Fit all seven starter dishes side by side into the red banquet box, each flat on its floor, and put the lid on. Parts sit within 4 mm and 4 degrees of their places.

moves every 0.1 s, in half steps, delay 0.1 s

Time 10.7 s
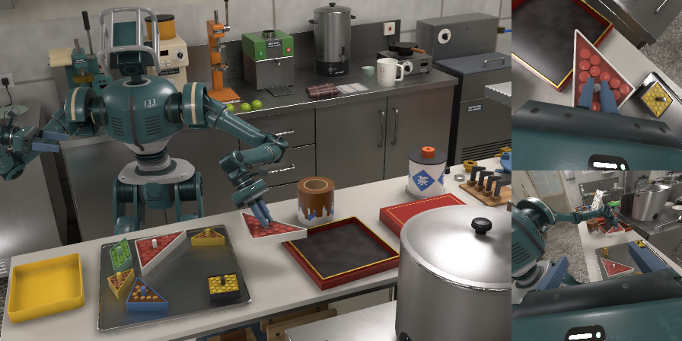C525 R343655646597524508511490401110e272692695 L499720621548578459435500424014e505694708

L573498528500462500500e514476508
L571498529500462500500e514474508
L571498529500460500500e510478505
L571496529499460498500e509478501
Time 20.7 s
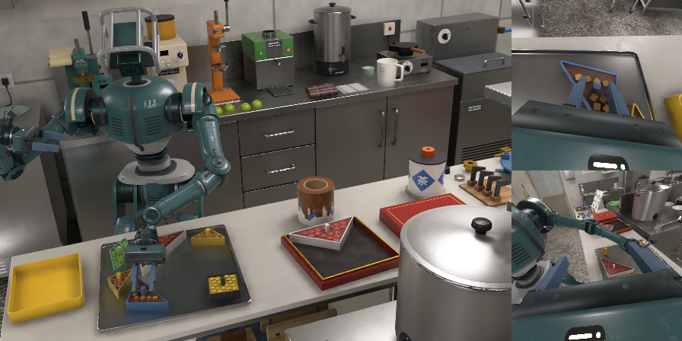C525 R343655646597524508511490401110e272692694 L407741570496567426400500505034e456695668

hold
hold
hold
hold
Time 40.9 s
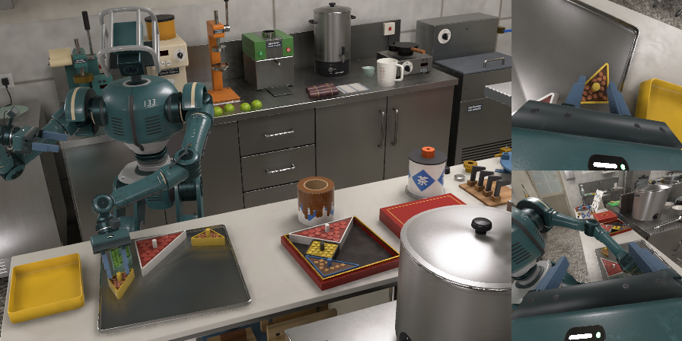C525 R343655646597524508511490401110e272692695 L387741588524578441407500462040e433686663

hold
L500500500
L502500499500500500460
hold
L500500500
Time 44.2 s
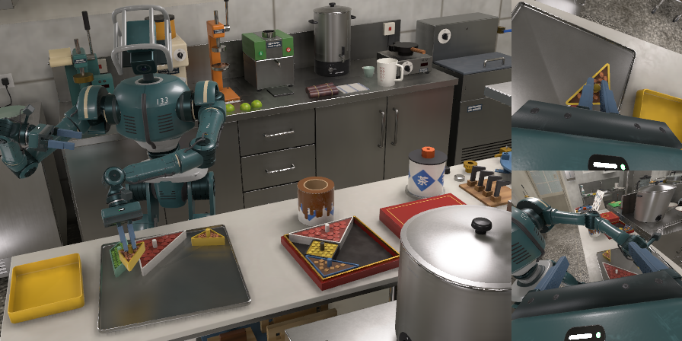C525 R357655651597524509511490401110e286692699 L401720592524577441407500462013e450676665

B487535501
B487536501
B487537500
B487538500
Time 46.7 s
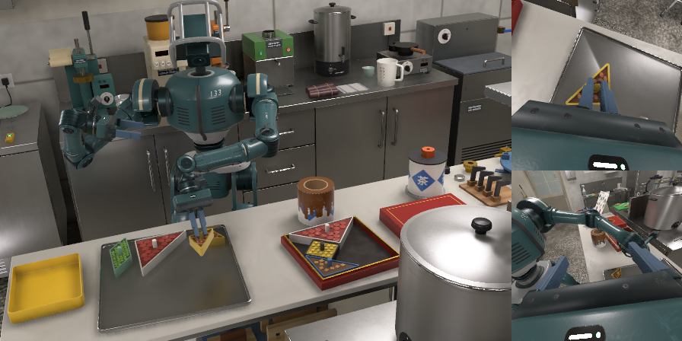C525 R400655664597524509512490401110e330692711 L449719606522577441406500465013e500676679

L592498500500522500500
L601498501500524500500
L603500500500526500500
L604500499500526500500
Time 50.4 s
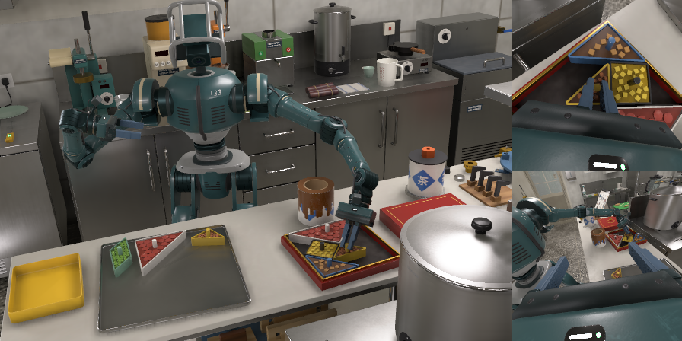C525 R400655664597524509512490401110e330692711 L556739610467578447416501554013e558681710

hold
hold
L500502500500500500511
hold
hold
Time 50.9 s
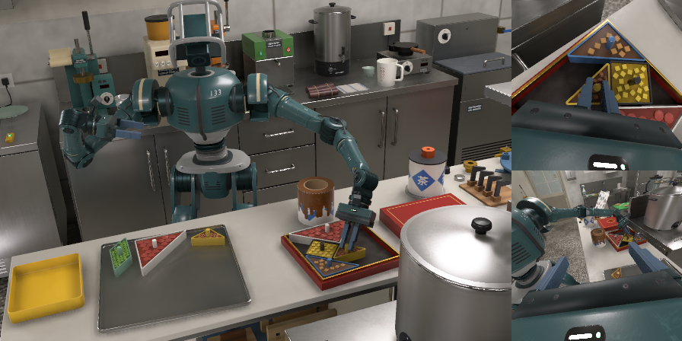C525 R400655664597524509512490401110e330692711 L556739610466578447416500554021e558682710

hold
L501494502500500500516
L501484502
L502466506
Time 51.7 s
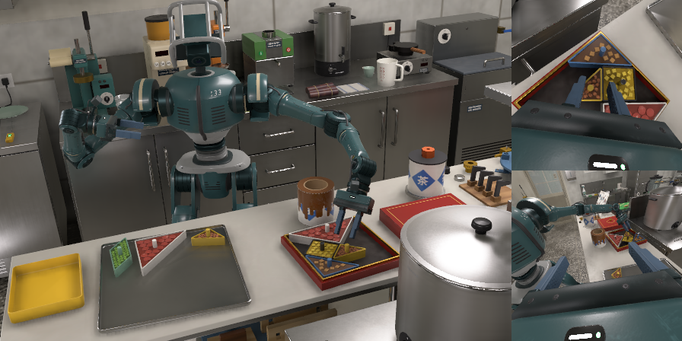C525 R400655664597524509512490401110e330692711 L551726613466578447416500554040e563676716

L398478519
L392496519498502501500
L389500516e499494498
L389502516e494496489
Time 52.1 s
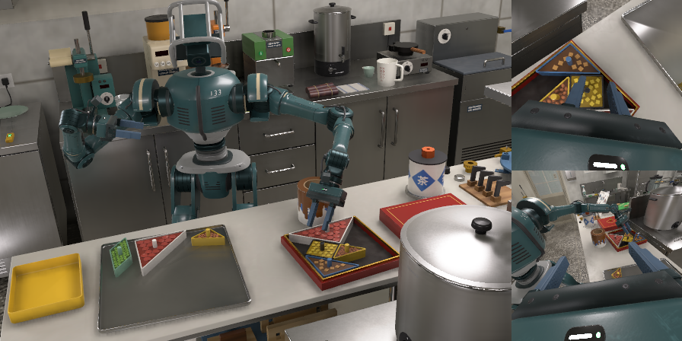C525 R400655664597524509512490401110e330692711 L531724616465577446417501555040e564675718

L389500516498502501500e491496482
L387502519e488502479
L389500518499502503500
L389500516499502503500
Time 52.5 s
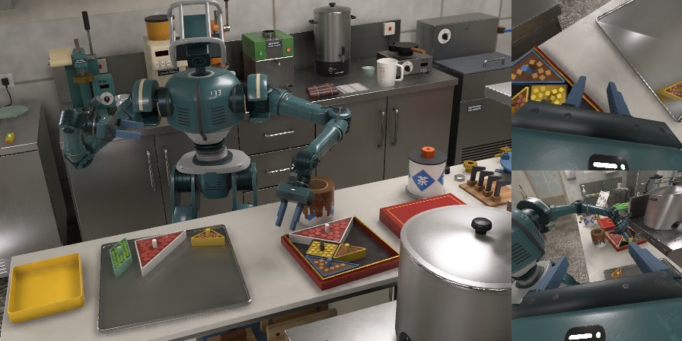C525 R400655664597524509512490401110e330692711 L507724620464576446417501556040e563674715

L389502516
L389502518498502501500
L389502518
L389502518499502503500
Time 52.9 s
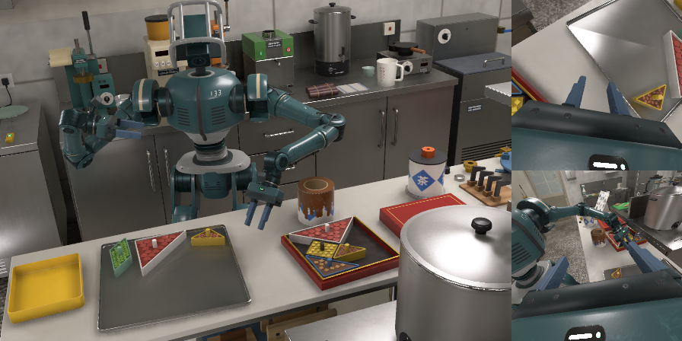C525 R400655664597524509512490401110e330692711 L483724623463575446418501558040e556677707

L387502519
L389500518
L387500517498502501500e433514453
L387500517e427512455
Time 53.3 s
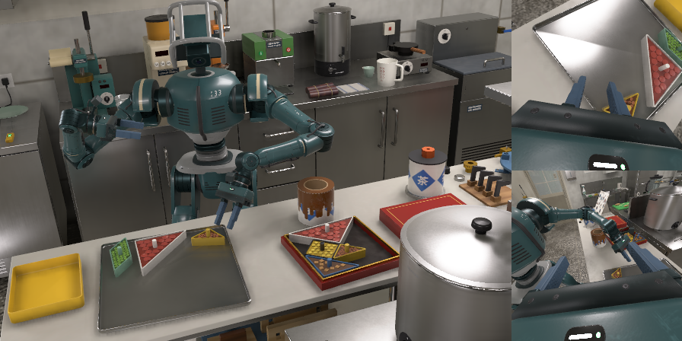C525 R400655664597524509512490401110e330692711 L459724627461575446419500558040e545681697

L387502519499502503500e422514459
L389502518
L389502518498502501500
L389502518498502501500
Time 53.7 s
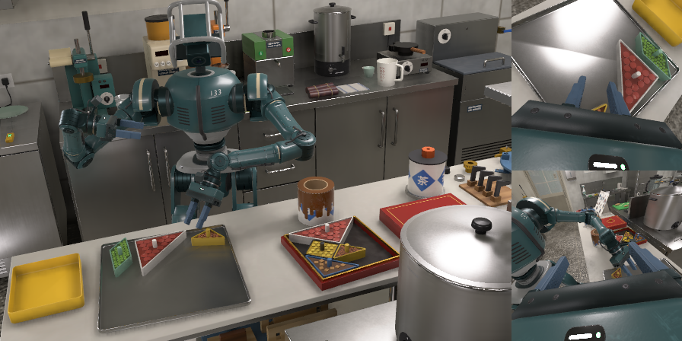C525 R400655664597524509512490401110e330692711 L435725630460574446420500560040e528684688

L390506520499502503500
L402510518
L418518514498500501500
L441520509498500501500
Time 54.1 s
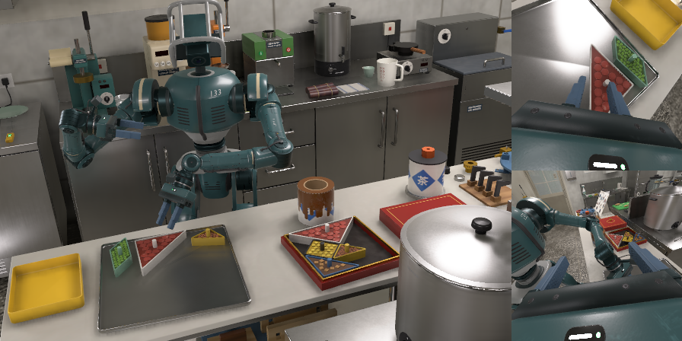C525 R400655664597524509512490401110e330692711 L410727634459573446420500560040e505689683

L468520506
L488516502
L496510501
hold
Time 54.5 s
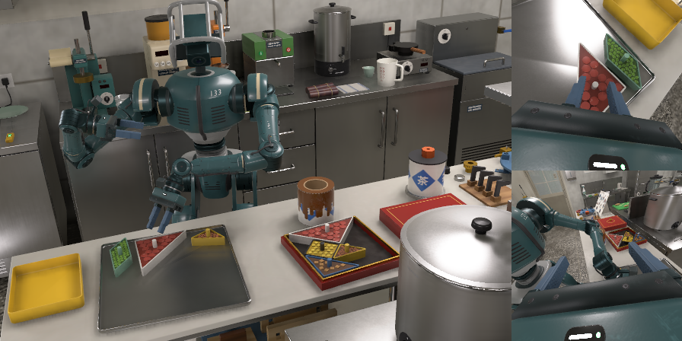C525 R400655664597524509512490401110e330692711 L406730635459573445420500560040e501690683

hold
hold
L501504497
L499512496
L496524495
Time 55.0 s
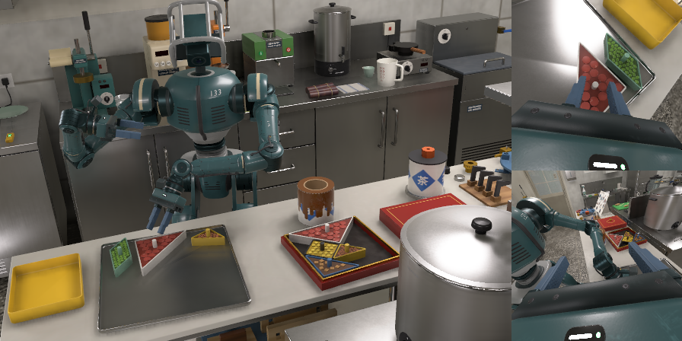C525 R400655664597524509512490401110e330692711 L406731634458573445420500560040e501691683

L493532492e492506501
L492536490
L491532493
L494526496
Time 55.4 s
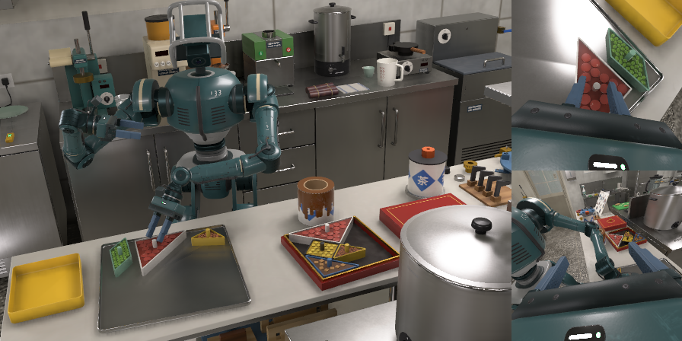C525 R400655664597524509512491401110e330692711 L405738633458573445420500560040e499692684

L497516497
hold
L499502498
L500500500500502500460
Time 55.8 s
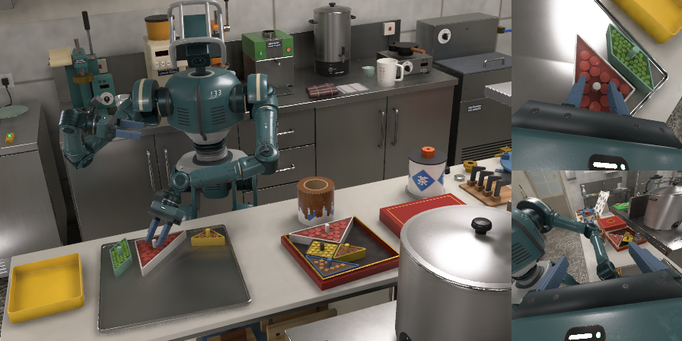C525 R400655664597524509512490401110e330692711 L404741632458573445420500560040e497694684

L500500500
L500500500500500500500
hold
hold
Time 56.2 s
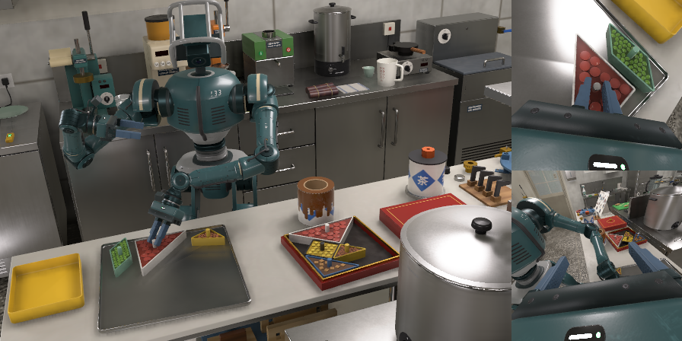C525 R400655664597524509512490401110e330692711 L404741632458573446421500561017e498694684

hold
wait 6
L500490500
L500476500
L497448499
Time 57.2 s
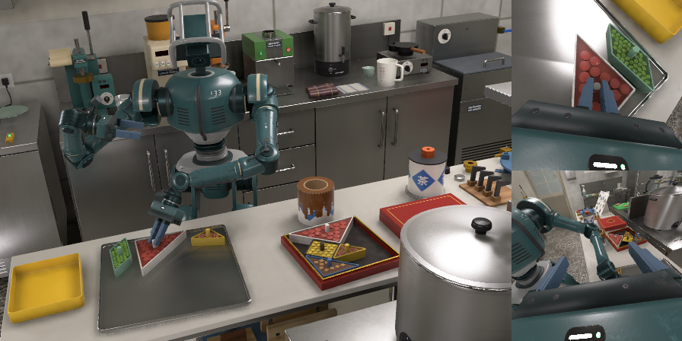C525 R400655664597524509512491401110e330692711 L404740632458573446421500561014e498693684

L504430499
L524420495498496501500
L549424488498492501500
L573444479501490502500
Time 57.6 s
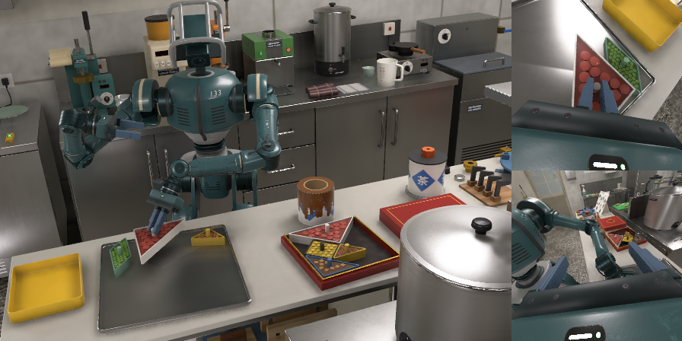C525 R400655664597524509512490401110e330692711 L406728632459573445420500560014e500688682

L595466473500486500500
L608484468500484500500e581486510
L612492468498484501500e581488517
L613498470500484500500
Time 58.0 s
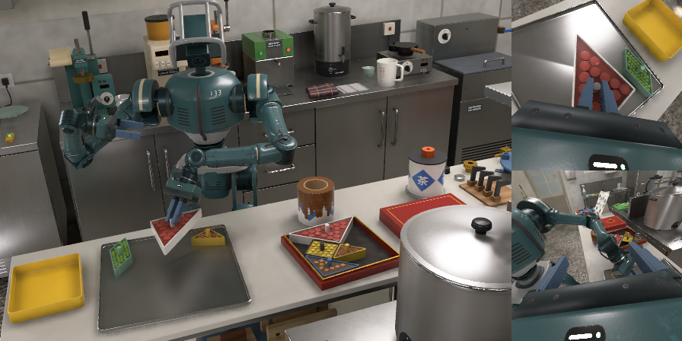C525 R400655664597524509512490401110e330692711 L424720627464573442415500552014e514684683

L613500472500482500500
L614500474500482500500
L615498476498484501500
L614498479498484501500
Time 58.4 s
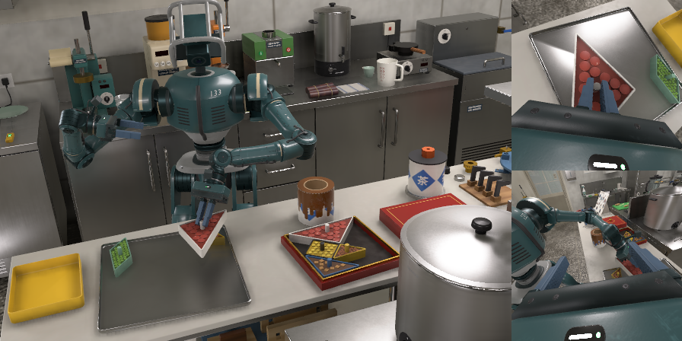C525 R400655664597524509512490401110e330692711 L452720620472573437408499540014e535683691

L614498480500482500500e565486537
L616498484500482500500e562482539
L617498486499482498500e559484542
L616500490499482498500e553488544
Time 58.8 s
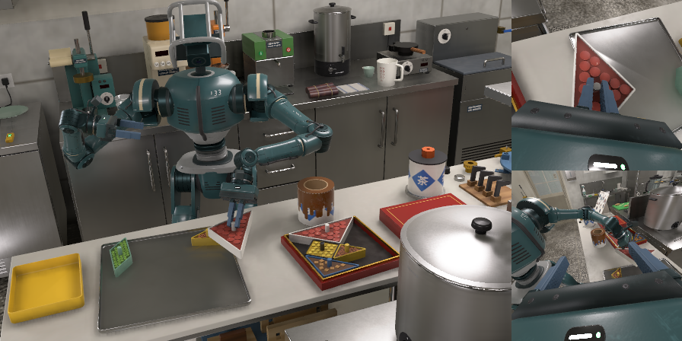C525 R400655664597524509512491401110e330692711 L473720617479572434404499529014e545681697

L615498493500484500500e553488549
L616498497500484500500e548486548
L618498501500482500500e547484551
L617500505500482500500e543484552
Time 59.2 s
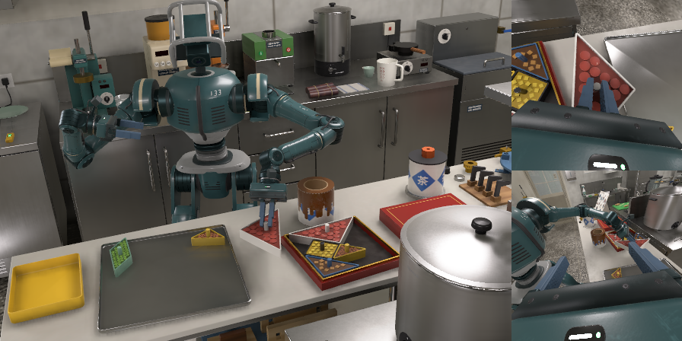C525 R400655664597524509512490401110e330692711 L501720616489573432401500516014e558677710

L617498509497482499500e539484554
L616498514497482499500e538480556
L615498516500484500500
L614498519500484500500
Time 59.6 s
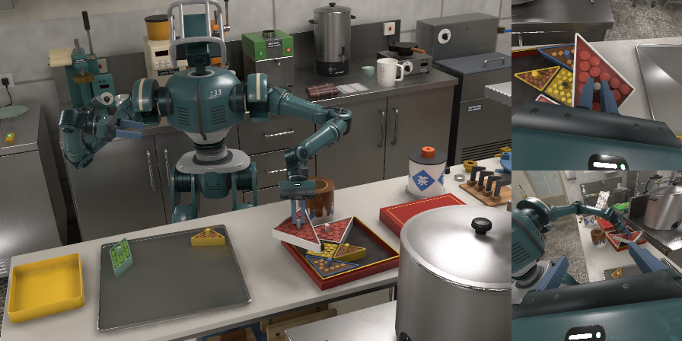C525 R400655664597524509512490401110e330692711 L523720618497572431400500504014e565675718

L615498523500482500500
L614500525500482500500
L611500522499484498500
L607508522499484498500
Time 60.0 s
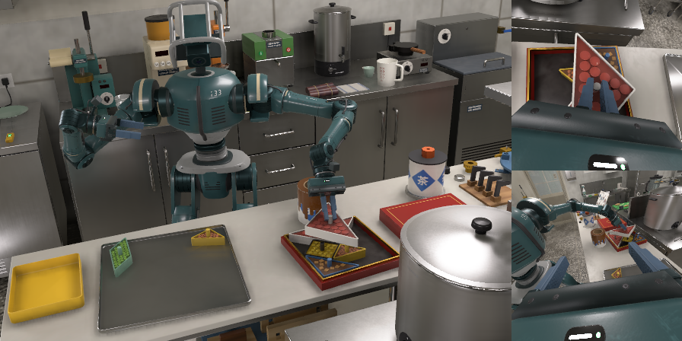C525 R400655664597524509512490401110e330692711 L551720623507572431401500490014e571670732

L598518521500486500500
L579530517500488500500
L558538512500492500500
L533534509500494500500
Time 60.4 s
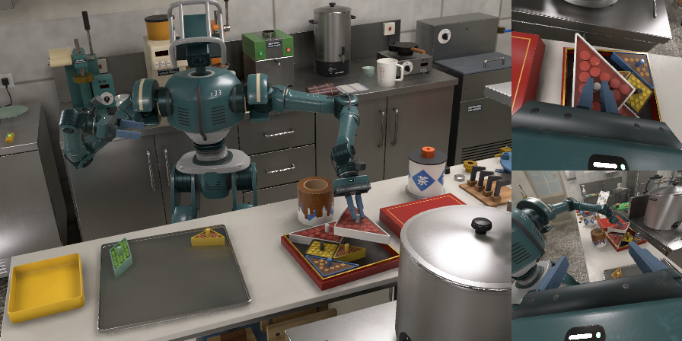C525 R401655664597524509512490401110e330692711 L570725627514572432402500481014e572670737

L514524503
L503512501
hold
hold
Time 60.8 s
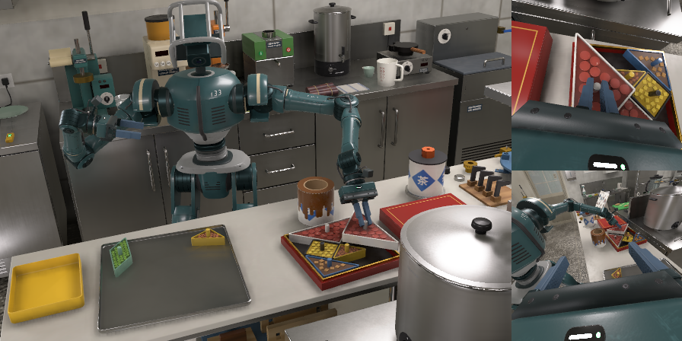C525 R400655664597524509512490401110e330692711 L573730628515572432402500479014e572670736

hold
L498498501
L498500501
L497502503
L495506504
L497514503
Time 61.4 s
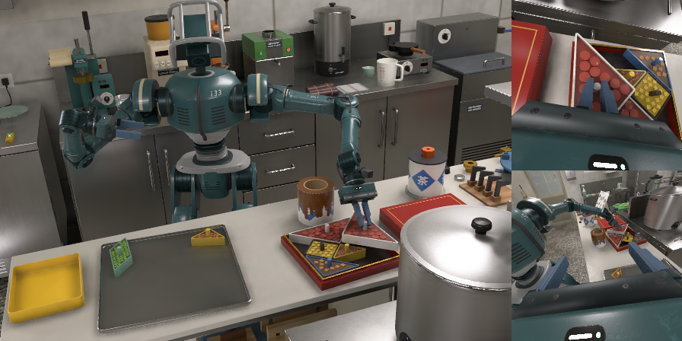C525 R400655664597524509512490401110e330692711 L573731628515572432402500479014e572670736

L497520503500502500500
L499522503
L501522502
L501520502
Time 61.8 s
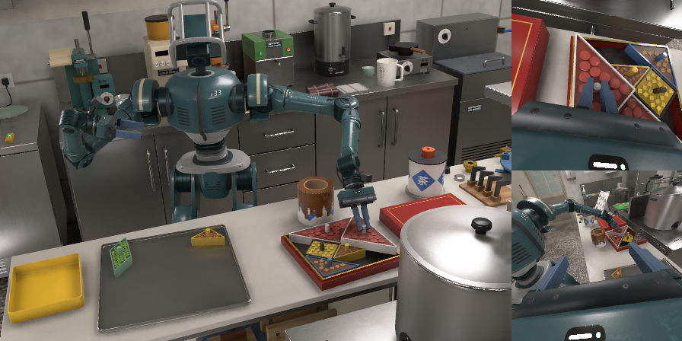C525 R401655664597524509512490401110e330692711 L572735629514572432402500480014e572671736

L499518503
L499512503
L501504502
L501500502
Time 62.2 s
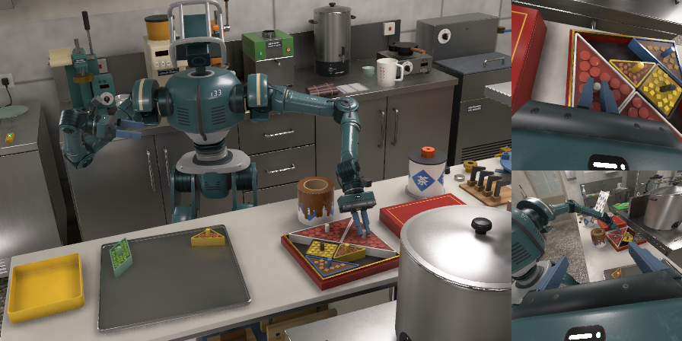C525 R400655664597524509512490401110e330692711 L572739629514572432402500480014e572673735

hold
hold
L500500500499500498511
hold
hold
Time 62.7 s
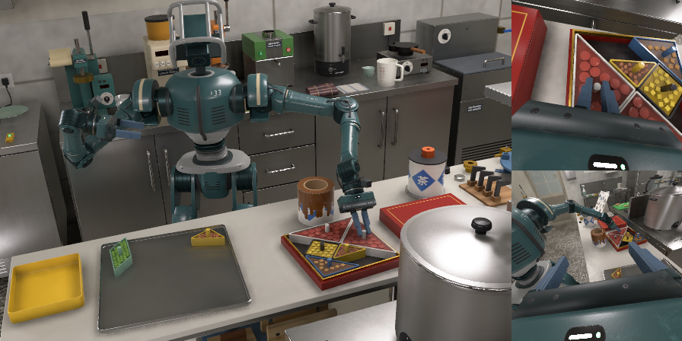C525 R400655664597524509512490401110e330692711 L572739629514572432402501480021e572673735

hold
L501496502498500501516
L501486502
L498466505
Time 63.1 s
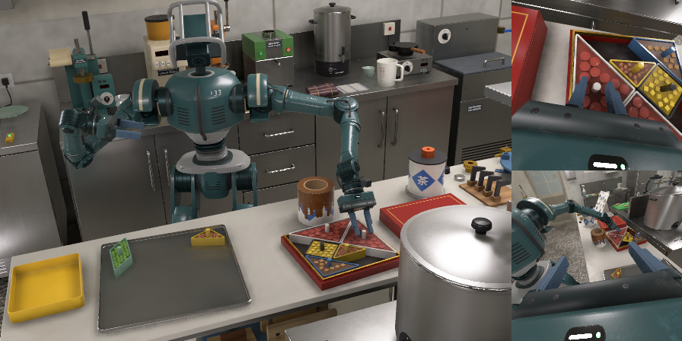C525 R400655664597524509512490401110e330692711 L573738629514572432402500480041e572672736

L493446509
L474436510500504500500
L441442507500510500500
L412458503500514500500
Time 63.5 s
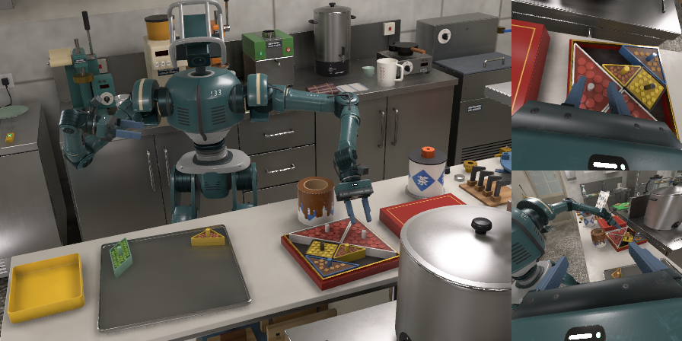C525 R400655664597524509512490401110e330692711 L566726631512571431401500483041e573668739

L394480502500518500500
L386494498500520500500e495504476
L383502497498520501500
L385500496498518501500
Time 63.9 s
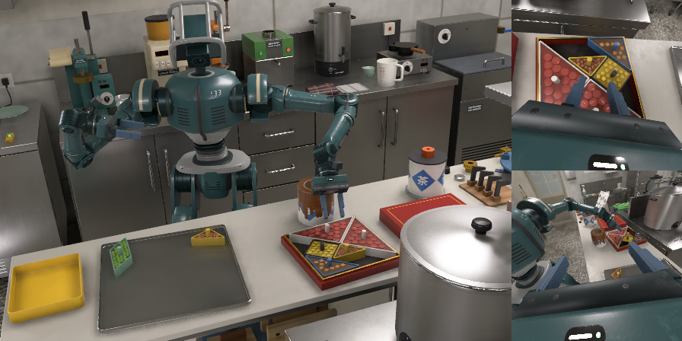C525 R400655664597524509512490401110e330692711 L546723631504571430400500495041e572669737

L384504499500518500500
L384502499498520501500
L384502499498520501500
L384502499500520500500
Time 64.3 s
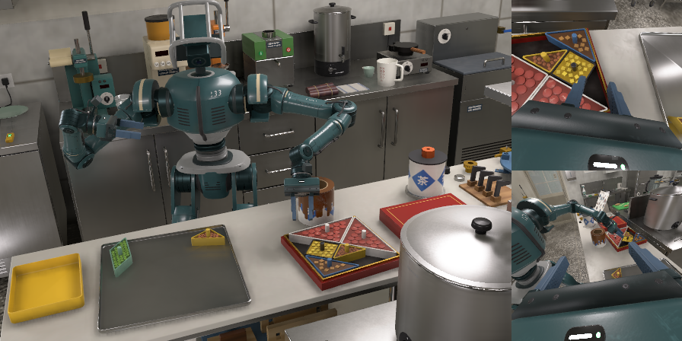C525 R400655664597524509512490401110e330692711 L521724630494571429400500509041e569673728

L383502497500520500500
L383502497498520501500
L384500499498520501500
L384500499498518501500e452520441
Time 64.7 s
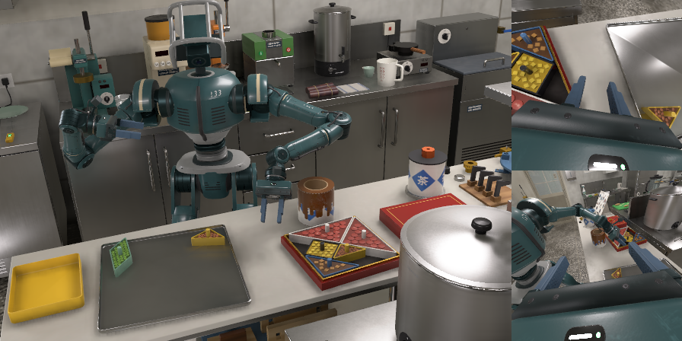C525 R400655664597524509512490401110e330692711 L496724629483570431403500524041e563679717

L384500499498518501500e448516441
L384502499498520501500
L384504499500520500500
L384502499500520500500
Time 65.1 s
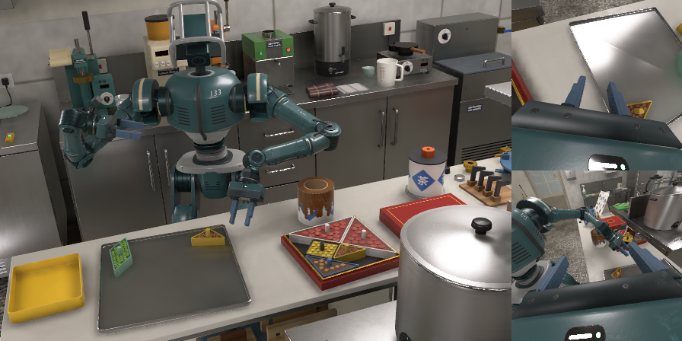C525 R400655664597524509512490401110e330692711 L471725629473569433407500537041e552684704

L384500499498520501500e432512449
L385500501499520503500
L385500501499520503500
L384502499498520501500
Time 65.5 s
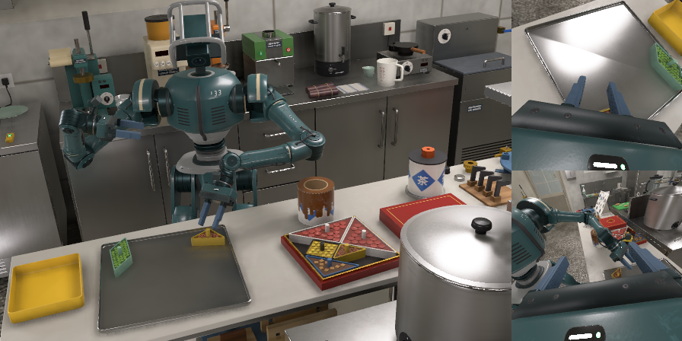C525 R400655664597524509512490401110e330692711 L446725628463569437414500550041e537687693

L384502499500520500500
L385502501500520500500e413498469
L385502501499518503500e414496475
L385500501499518503500e411494480
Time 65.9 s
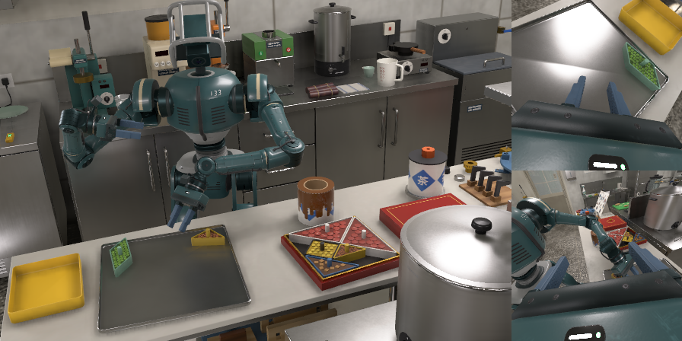C525 R400655664597524509512490401110e330692711 L418725627453568444423500564041e514688684

L386502502500520500500
L387502500498520501500
L389506501499520503500
L400512501501518502500
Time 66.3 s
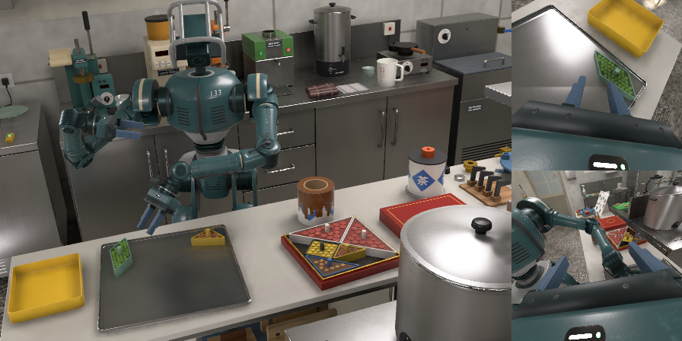C525 R400655664597524509512490401110e330692711 L397726627446568450431500573041e498687682

L416518499500514500500
L441522501498510501500
L468522501
L491518499501502502500
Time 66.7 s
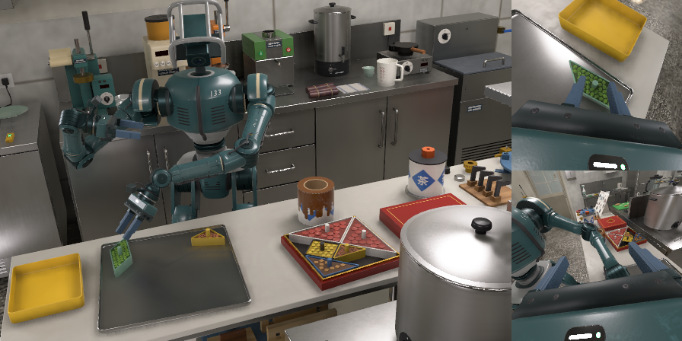C525 R400655664597524509512490401110e330692711 L381730627441567455439500579041e481687683

L497510499
hold
hold
hold
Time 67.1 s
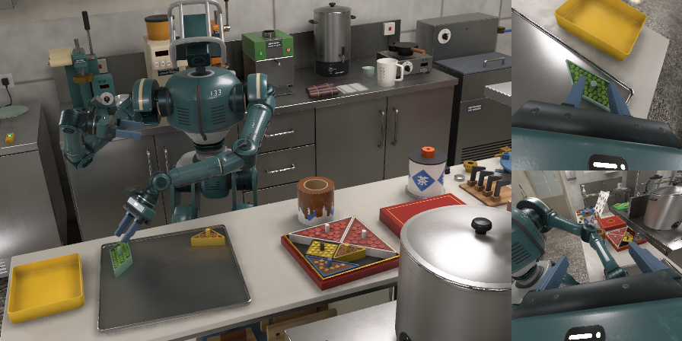C525 R400655664597524509512490401110e330692711 L380731627441567455439499579041e479688684

hold
L499508496
L495518493
L490532491
L488540490
L490536491
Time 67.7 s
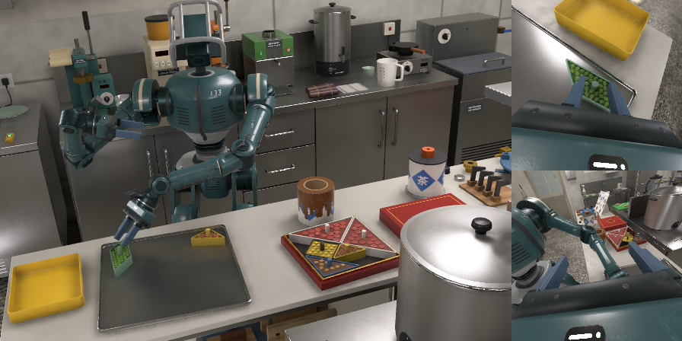C525 R400655664597524509512490401110e330692711 L379735625441567455439499579041e477689685

L493522494
L497510497
hold
hold
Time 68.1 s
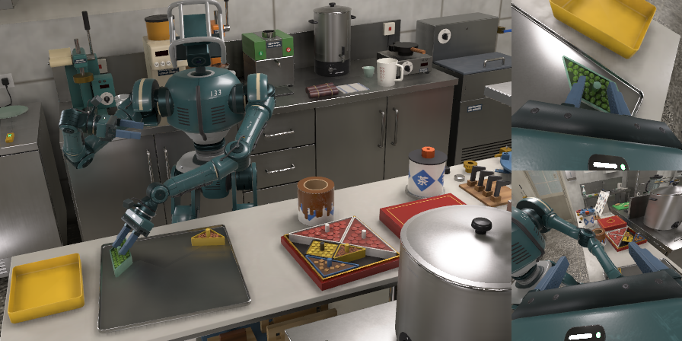C525 R400655664597524509512490401110e330692711 L377740624441567455439499579041e473691687

L502500499500500500460
hold
hold
hold
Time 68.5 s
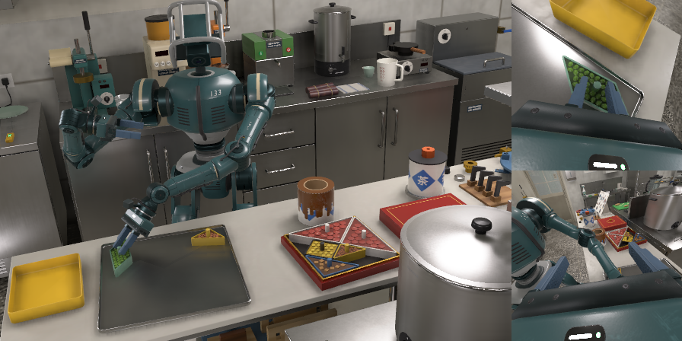C525 R400655664597524509512490401110e330692711 L378740624441567455439500579029e473691687

hold
hold
hold
hold
L500490500
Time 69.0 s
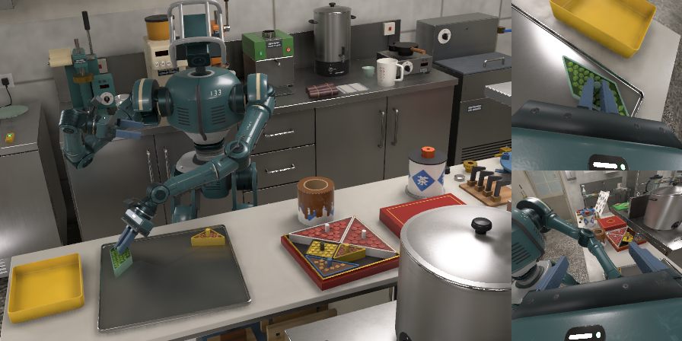C525 R400655664597524509512490401110e330692711 L378740624441567455439500579013e473691687

L500478500
L497454499
L502434499
L523424498500494500500
